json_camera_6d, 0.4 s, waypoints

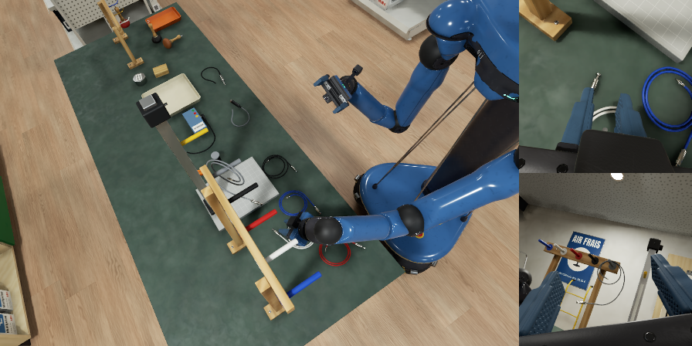R 216 -243 995, -48 36 -80, -58 -81 -2, 94. L 89 182 1053, -43 11 90, 50 -80 34, 27. Camera 1091, -12 -47 -87
{"right": {"position": [0.216, -0.243, 0.995], "rotation": [0.656, -0.458, -0.600, -0.583, -0.813, -0.017], "gripper": 0.094}, "left": {"position": [0.089, 0.182, 1.053], "rotation": [-0.753, -0.595, -0.281, 0.502, -0.795, 0.340], "gripper": 0.027}}

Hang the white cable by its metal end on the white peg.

{"right": {"position": [0.216, -0.243, 0.995], "rotation": [0.656, -0.458, -0.600, -0.583, -0.813, -0.017], "gripper": 0.094}, "left": {"position": [0.072, 0.200, 1.058], "rotation": [-0.692, -0.721, -0.029, 0.689, -0.672, 0.270], "gripper": 0.027}}
